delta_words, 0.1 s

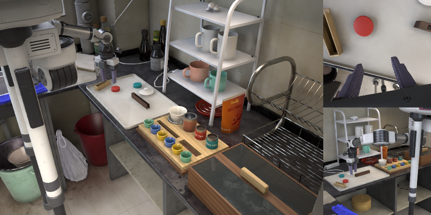R -270 685 1426, 0 100 -1, 89 0 -45, 52. Base. Camera 784, 0 51 86, 100 1 0

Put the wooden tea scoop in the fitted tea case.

R left 30 down 3 away 46 cw 3 B500500500
